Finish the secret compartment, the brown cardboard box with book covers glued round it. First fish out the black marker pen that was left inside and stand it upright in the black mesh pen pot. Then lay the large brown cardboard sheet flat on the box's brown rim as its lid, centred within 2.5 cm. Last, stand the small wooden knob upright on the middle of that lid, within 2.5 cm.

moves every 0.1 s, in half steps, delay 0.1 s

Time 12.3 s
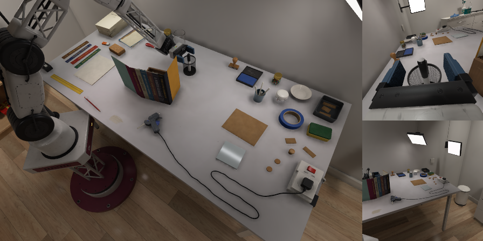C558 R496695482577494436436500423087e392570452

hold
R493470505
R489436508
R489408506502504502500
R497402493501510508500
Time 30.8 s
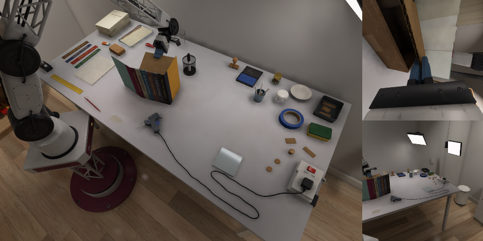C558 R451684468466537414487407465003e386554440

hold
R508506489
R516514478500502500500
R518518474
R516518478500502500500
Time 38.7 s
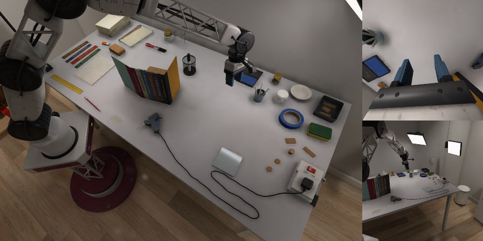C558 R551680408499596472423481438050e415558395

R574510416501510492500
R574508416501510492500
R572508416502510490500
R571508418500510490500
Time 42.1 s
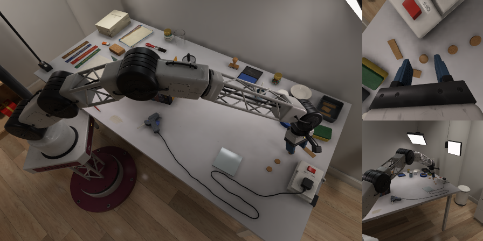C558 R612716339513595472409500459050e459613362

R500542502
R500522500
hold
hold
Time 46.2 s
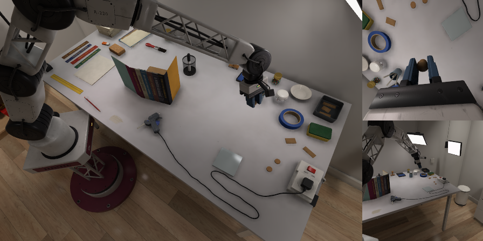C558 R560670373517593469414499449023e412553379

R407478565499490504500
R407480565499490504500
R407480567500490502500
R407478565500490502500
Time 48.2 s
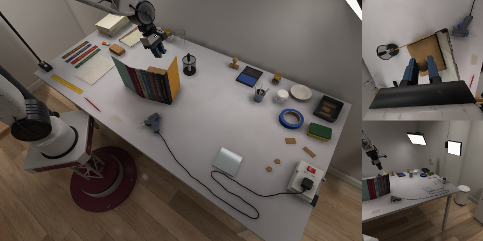C558 R460658442526595482445500417023e336521388

R467598519
R486612502500498500500
R499610494
R503592492
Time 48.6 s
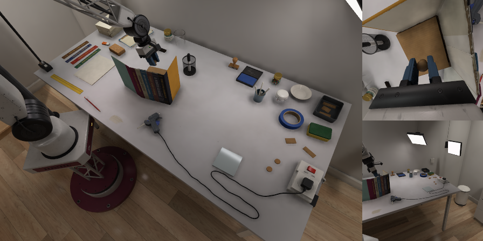C558 R452678447526595483445500416023e341524393

R503566494
R501536496
hold
hold
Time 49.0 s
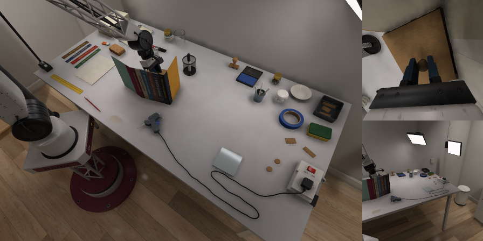C558 R452693445526595483445500416023e350529399

hold
R500514500
R502526500
R500528500
R500520500
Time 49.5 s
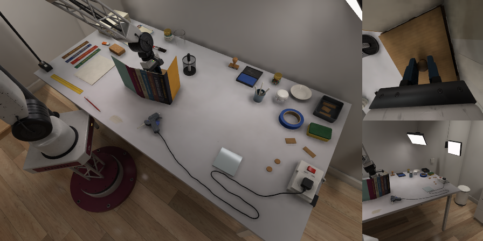C558 R452695445526595483445500416023e352530400

hold
hold
hold
R500502500500500500527
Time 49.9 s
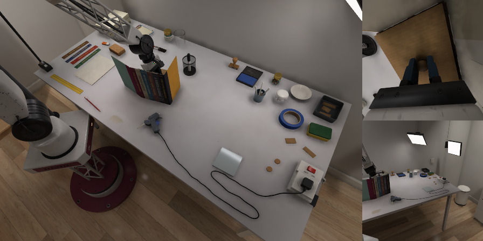C558 R452698445526595483445500416023e354531401

hold
hold
hold
hold
hold
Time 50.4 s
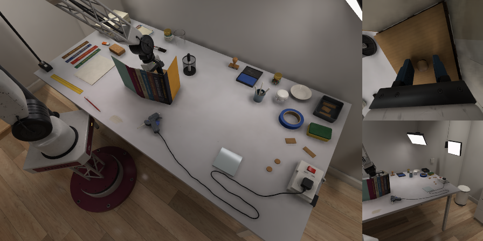C558 R452698445526595483445500416050e354531401

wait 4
R498472502
R497440506
R500418516
R506412529
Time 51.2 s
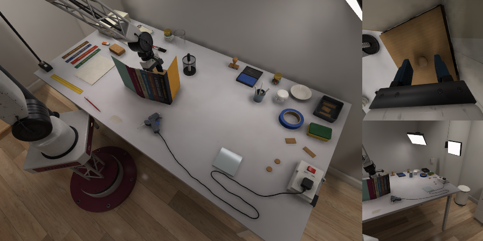C558 R452692446526595483445500416050e350529399

R517416549
R524426566
R527434575
R527440573
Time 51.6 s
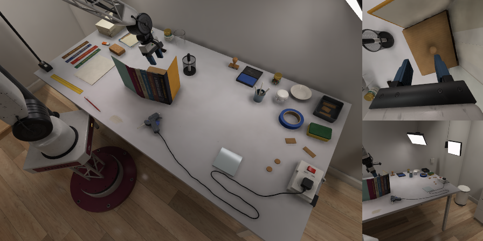C558 R455675456526595483445500416050e344525397

R523450560
R518464543
R509482522
hold
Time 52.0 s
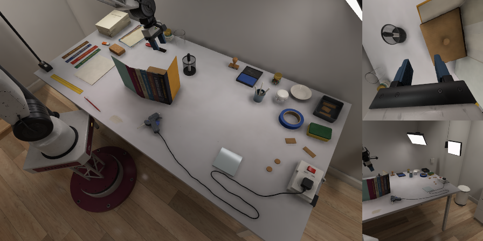C558 R460664468526595483445500416050e345525400

R500500500
hold
hold
hold
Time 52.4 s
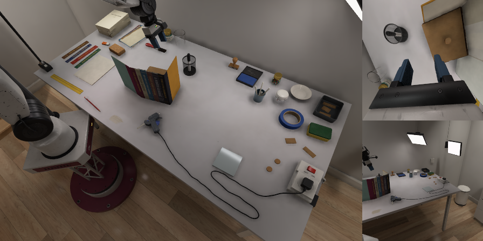C558 R460663469526595483445500416050e345525401

hold
hold
hold
hold
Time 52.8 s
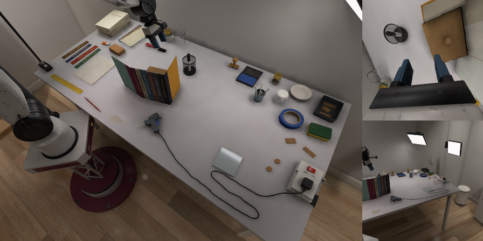C558 R460663469526595483445500416050e345525401

hold
hold
hold
hold
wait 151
done
